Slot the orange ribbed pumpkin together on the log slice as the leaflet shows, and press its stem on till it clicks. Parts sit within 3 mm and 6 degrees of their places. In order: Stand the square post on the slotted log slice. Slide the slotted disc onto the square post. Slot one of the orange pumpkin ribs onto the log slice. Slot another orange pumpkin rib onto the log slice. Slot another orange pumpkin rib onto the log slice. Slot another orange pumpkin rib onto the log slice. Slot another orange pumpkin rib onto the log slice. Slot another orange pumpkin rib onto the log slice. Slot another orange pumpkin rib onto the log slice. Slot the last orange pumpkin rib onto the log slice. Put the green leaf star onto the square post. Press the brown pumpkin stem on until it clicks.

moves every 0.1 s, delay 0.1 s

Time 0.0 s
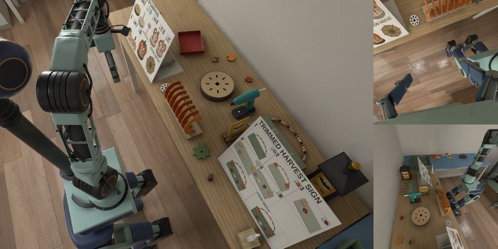C560 R432685418498600494537495407138e437610334

hold
B501502500
B504507502
B509513504
B513520505
B516526506
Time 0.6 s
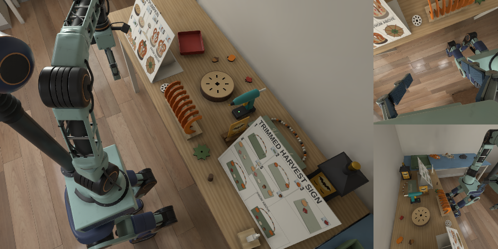C560 R432685424498600494538495408138e437610340

B518530507
B520532507
B520533508
B520533508
B519532508
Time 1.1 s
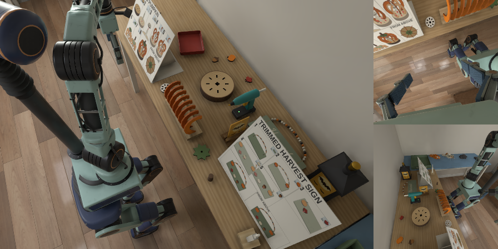C560 R431685447498600494541495409138e439610361

B518529507
B516525506
B512519505
B508513503
B504507501
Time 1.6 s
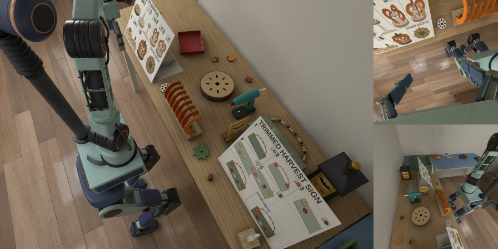C560 R431685459499600493543495410138e440610376

hold
hold
hold
hold
R501500499
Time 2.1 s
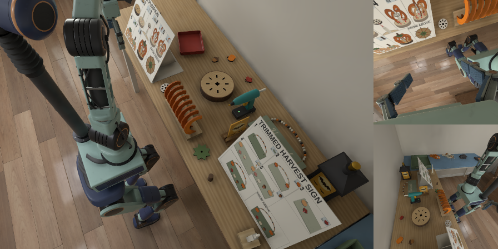C560 R431685460498600494543495410138e440610376

R509501495
R519501491500500500494
R532502485
R543503480500501500491
R549503477
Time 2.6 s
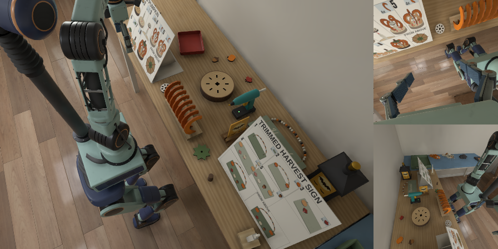C560 R444686453498600494542495409127e440609370

R549503476500501499496
R550503476500501499500
R549503476500501499495
R548503475500501499500
R548503473500501499495
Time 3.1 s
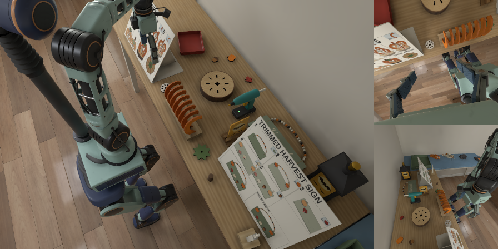C560 R471688440498600495541496409119e439608362

R546503471500501499500
R546504469500501499495
R544504467500501499500
R542504466500501499494
R541503463
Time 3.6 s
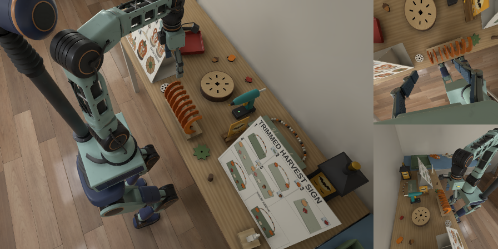C560 R496690422498600496539497408104e439607359

R539504461499501499495
R537504459
R534504458500501499494
R532504455
R530504455500501499495
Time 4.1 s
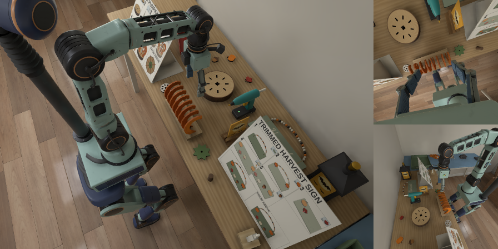C560 R515692399498600497538498408093e441607358

R528504454
R526503452500501499495
R523503451
R521503449499501499495
R519504449499501499500
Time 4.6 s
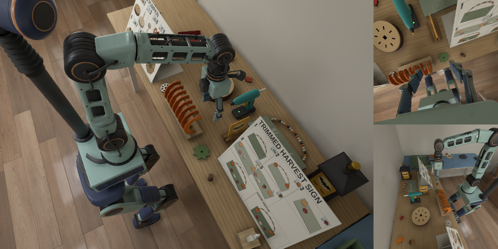C560 R529694373499600498536498407080e445608356

R518504448500501499494
R517504448500501500500
R517503449499501500495
R518504448499501499500
R517504449500501499495
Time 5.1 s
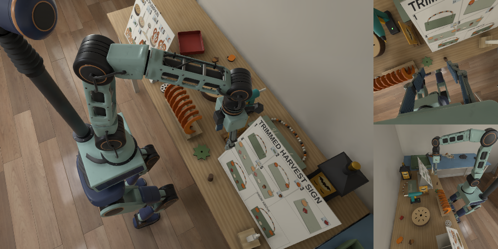C560 R539697344499600498535499406069e453609355

R517503448
R517503448499501500495
R517504448
R518504448500501499495
R517504449
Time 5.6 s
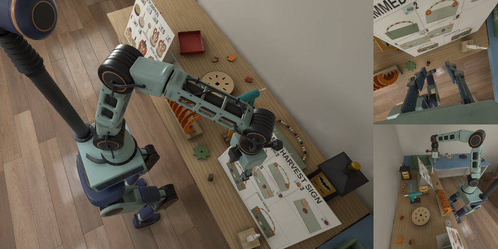C560 R549699312499600500533500406055e469614351

R517504447499501499495
R518504448499501499500
R518503449500501499495
R518503447500501499500
R517505450500501499497
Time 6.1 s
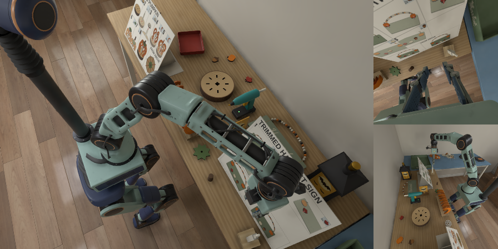C560 R559701283500600500531501405044e487625337

R514512457
R511519466499501499500
R507518481
R503514495
R500507500
